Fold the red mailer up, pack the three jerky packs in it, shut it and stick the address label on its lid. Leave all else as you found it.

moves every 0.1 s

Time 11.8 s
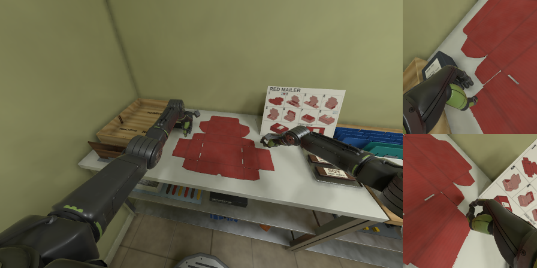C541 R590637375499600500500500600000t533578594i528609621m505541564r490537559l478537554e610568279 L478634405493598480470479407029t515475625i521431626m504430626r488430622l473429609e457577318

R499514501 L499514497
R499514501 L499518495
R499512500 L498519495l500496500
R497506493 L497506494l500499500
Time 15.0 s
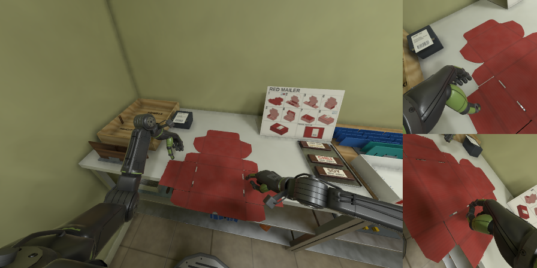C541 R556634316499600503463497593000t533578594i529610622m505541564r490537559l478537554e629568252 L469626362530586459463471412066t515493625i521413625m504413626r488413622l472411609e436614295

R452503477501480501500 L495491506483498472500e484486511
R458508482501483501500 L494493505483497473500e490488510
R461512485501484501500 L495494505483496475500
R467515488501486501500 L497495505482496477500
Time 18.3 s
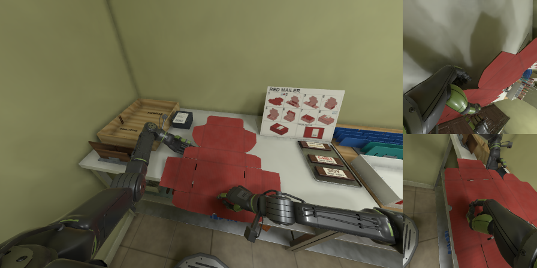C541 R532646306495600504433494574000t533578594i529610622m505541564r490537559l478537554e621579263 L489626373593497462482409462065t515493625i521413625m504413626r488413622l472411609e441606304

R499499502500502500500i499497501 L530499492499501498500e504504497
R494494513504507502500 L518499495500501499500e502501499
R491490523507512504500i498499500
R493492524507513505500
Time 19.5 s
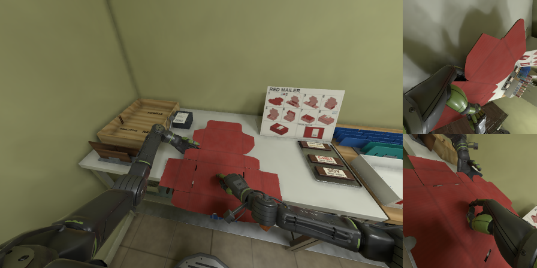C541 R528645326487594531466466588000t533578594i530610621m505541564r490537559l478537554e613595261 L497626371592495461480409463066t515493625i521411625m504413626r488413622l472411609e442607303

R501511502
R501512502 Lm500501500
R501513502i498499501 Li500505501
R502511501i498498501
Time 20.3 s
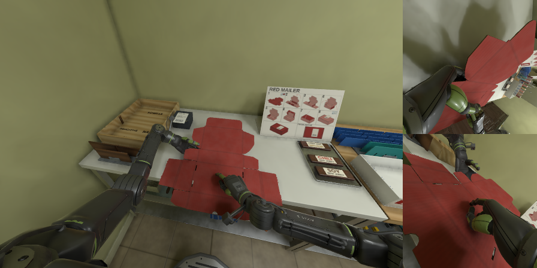C541 R527647327486592535468462587000t533578594i530614619m505541564r490537559l478537554e612598260 L497627372592496462480409463067t515493625i521412625m504412625r488412622l472411609e442607304

Ri497495503 L501497498501501499500t500501500i500504501m500501500r500504500l500504500
Ri497494503 L501496496505504498500t501491500i500507501m500503500r500505500l500505500
Ri497491504 L500496493509506496500t501479498i499513500m500506499r500502500
L499496491511507496500t502466494i499520498m500510499r500504500
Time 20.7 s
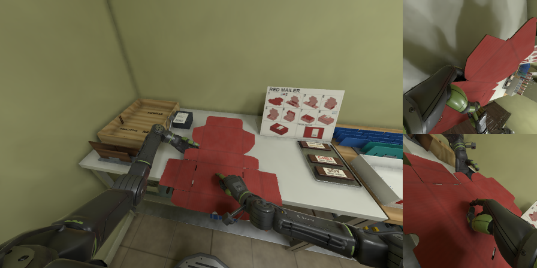C541 R527647327486592536468462587000t533578594i530614620m505541564r490537559l478537554e612598259 L496626371590496457476413457056t515485625i521413626m504413625r488414622l472416609e442607303

Ri497490504 L499496491512507497500t500507500i500502500m500502500r500500499l500497500
L499495490512508497500i500497500r500499500
L498495490512507497500i500495500m500497501r500498500
Ri496491503 L499495489511507497500i499499500
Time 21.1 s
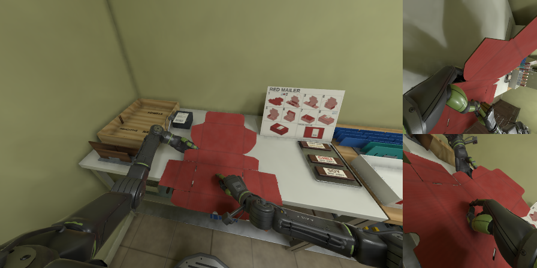C541 R527648327486593535468462587000t533578594i530612621m505541564r490537559l478537554e612598259 L495625367586502448468423445062t515489625i521412625m504412625r488413622l472413609e441609301

L499495489511506498500i499502500
Ri496491503 L500494489512506498500m499503500
Ri496491503 L500494488512505498500i500504500m499504500r500502500
R503506499 L499494487512505499500i500505500m500505499r500503500
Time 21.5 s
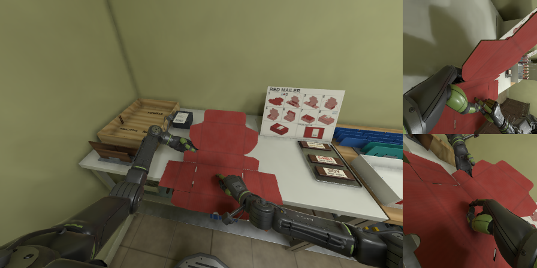C541 R527648327486593535468463587000t533578594i529610621m505541564r490537559l478537554e612598260 L495624363581510443462434435065t515491625i521412625m504412626r487412622l472413609e439612298

L499495487512505499500
L499496485515505499500i500505500m500506499
L498497483517505499500
L498497483519505499500r500503500
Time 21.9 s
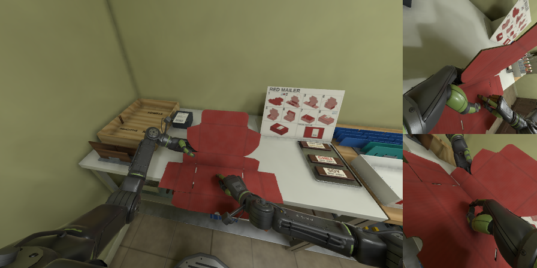C541 R527648327486593535468463587000t533578594i528609622m505541564r490537559l478537554e612598260 L494624357578523441457450425062t515491625i521414625m504414625r487414622l472413609e437616293

L498497483519504500500m500505500
L498499484517502499500i501503500
L498501485516501499500m501505500r500502499
L498502486515501499500
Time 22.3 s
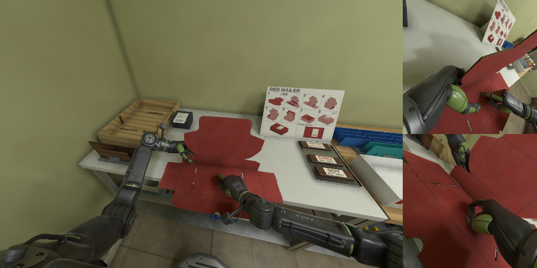C541 R527648327486593535468463587000t533578594i528609622m505541564r490537559l478537554e612598260 L493624352576537447455472415061t515491625i521416625m504415625r487415622l472413609e435622285

Ri497493502 L498503487515501498500
L498504487515501498500
L498505487516500499500m500504499
L498506488516500498500
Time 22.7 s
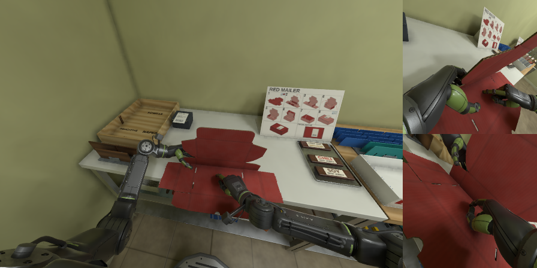C541 R527648327486593535468463587000t533578594i528609621m505541564r490537559l478537554e612598260 L492626348576547456454493412061t515491625i522416625m505415625r487415621l472413609e433626276

L498507488516500497500i499501501r501500501
L498509488517500497500
L498510488517500497500m499504500
Ri498493503 L498510488517500497500e497506476
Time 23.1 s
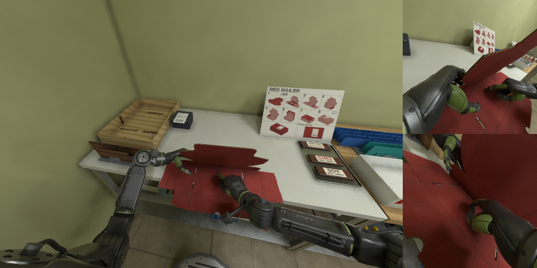C541 R527648327486593535468463587000t533578594i528610621m505541564r490537559l478537554e612598260 L491630344579553470454518413061t515491625i521415626m505415625r488415622l472413609e434630266

L498508491513500498500t500507500i500494500m499496500r499493500l501496499e492503482
L500500500497500501500i500492500m499495500e490497504
L502492509481501503500i500492499m499495500
L503488514475501504500i500497499m500497500l500499500
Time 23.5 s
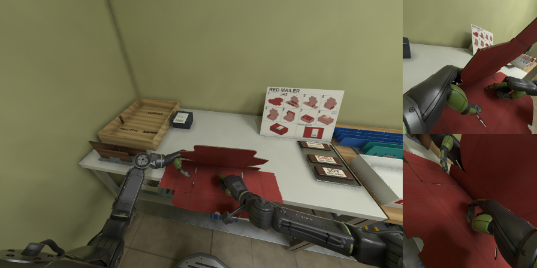C541 R528648327487593535468463587000t533578594i529610622m505541564r490537559l478537554e612598261 L491629344579553468454516413074t515498625i521408626m503409625r487408622l473409608e430629267

Ri497493502 L503490515474500505500
L502492515475499504500i500501500l499498500
L500495516476499502500i500502500
L499496516476499501500
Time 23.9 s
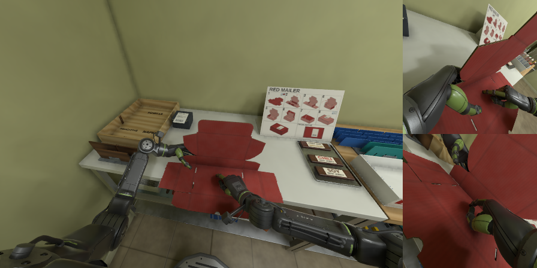C541 R527648327486593535468463587000t533578594i529609621m505541564r490537559l478537554e612598260 L492626350577541450454480413076t515498625i521407625m504407625r487408622l472408608e430623281

L498496517476499501500i500502500
L498497517478498501500
L498497516480498501500i500502501
L497497515482498501500
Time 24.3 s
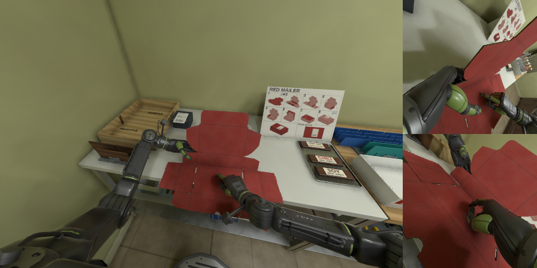C541 R527648327486593535468463587000t533578594i529609621m505541564r490537559l478537554e612598260 L491624357578522441457451424076t515499625i521408625m504407625r487408622l472408608e432616293

Ri497494502 L496498514486497502500
L491500513494496508500
L486501512500495515500
L483502511502495521500i500500499
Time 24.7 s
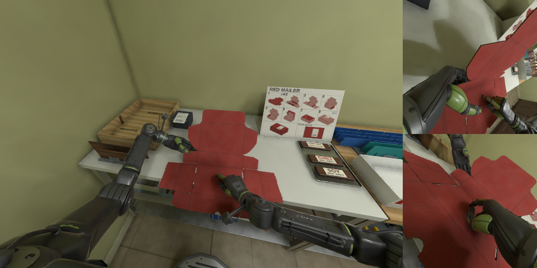C541 R527648327486593535468463587000t533578594i529610621m505541564r490537559l478537554e612598260 L487624363579524443468438429075t515499625i521409626m504408625r487408622l472408608e431611298

L484503510503495521500i500499499
L490501506502497513500
Li500499500
Ri498494503
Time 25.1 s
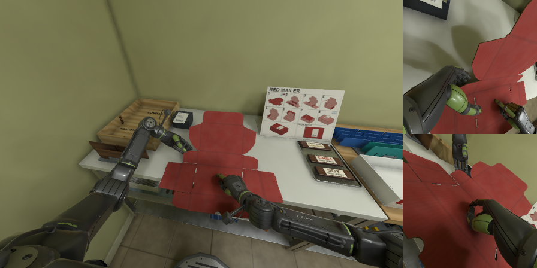C541 R527648327486593535468463587000t533578594i529610621m505541564r490537559l478537554e612598260 L482626366575541447484434426075t515499625i521408625m504408625r487408622l472408608e428608300

hold
hold
Ri498494502
Ri498493502 L501500499
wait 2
